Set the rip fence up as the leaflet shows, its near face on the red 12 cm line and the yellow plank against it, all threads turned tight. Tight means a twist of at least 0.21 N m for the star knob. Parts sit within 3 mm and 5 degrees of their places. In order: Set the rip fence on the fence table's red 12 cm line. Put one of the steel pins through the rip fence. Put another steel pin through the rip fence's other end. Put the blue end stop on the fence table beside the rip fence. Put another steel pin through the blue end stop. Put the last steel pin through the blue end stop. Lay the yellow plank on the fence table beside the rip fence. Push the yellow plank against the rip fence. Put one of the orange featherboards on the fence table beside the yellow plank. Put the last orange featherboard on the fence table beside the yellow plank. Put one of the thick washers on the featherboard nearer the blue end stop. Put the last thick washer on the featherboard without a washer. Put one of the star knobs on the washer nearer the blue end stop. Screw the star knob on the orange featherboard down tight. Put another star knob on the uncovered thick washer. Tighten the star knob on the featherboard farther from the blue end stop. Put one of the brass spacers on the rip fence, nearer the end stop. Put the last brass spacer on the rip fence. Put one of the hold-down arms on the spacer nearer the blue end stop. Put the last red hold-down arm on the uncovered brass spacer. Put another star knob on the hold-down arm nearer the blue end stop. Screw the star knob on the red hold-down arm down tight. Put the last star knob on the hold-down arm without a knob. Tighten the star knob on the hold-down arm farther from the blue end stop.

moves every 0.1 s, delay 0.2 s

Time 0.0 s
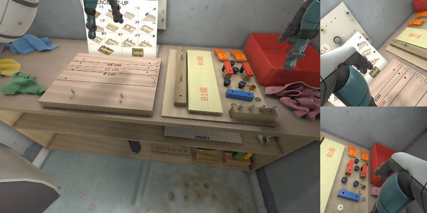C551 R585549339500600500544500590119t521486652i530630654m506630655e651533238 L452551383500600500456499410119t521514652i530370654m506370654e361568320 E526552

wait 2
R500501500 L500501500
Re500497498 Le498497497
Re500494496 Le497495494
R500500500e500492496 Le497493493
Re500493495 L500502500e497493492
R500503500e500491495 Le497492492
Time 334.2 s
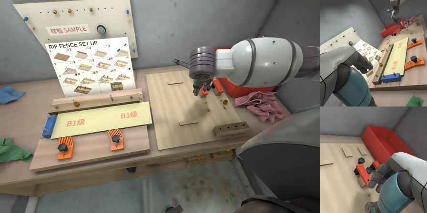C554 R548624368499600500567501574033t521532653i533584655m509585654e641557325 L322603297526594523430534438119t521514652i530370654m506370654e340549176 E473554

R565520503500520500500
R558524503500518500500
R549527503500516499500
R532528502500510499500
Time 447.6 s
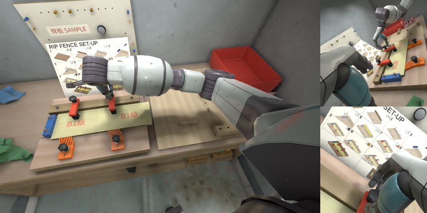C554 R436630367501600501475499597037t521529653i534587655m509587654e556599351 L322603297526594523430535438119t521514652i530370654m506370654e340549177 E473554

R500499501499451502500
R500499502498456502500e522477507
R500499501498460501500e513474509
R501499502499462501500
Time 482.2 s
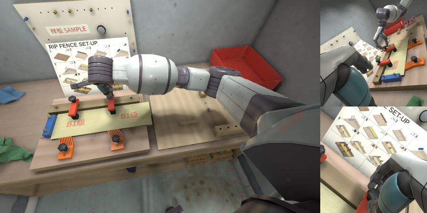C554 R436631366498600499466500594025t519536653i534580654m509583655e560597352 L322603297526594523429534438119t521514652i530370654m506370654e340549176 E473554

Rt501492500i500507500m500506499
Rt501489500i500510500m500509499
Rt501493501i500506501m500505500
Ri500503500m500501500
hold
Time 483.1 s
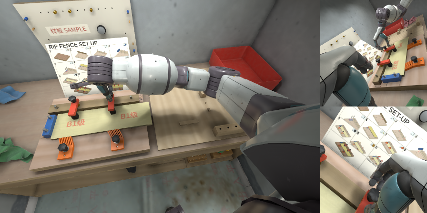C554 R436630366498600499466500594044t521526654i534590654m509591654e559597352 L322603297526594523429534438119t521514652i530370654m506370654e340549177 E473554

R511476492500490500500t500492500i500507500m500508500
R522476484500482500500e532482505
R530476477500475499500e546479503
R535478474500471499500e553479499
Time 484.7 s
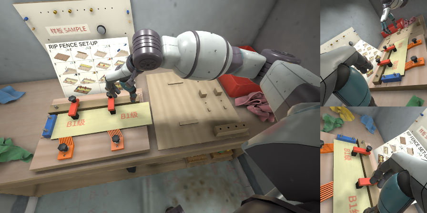C554 R462610345500600499409500542060t521518654i534598655m509599654e598579350 L322603297526594523430534438119t521514652i530370654m506370654e340549176 E473554

hold
hold
hold
hold
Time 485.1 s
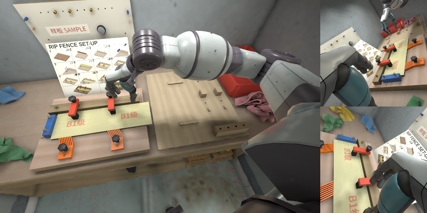C554 R462610345500600499409500542060t521518654i534598655m509599654e598579350 L322603297526594523429534438119t521514652i530370654m506370654e340549176 E473554

hold
hold
hold
hold
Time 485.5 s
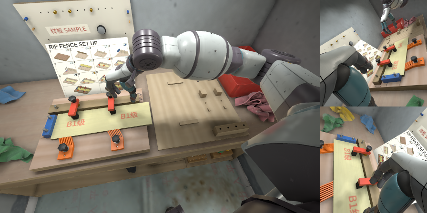C554 R462610345500600499409500542060t521518654i534598655m509599654e598579350 L322603297526594523429534438119t521514652i530370654m506370654e340549177 E473554

done
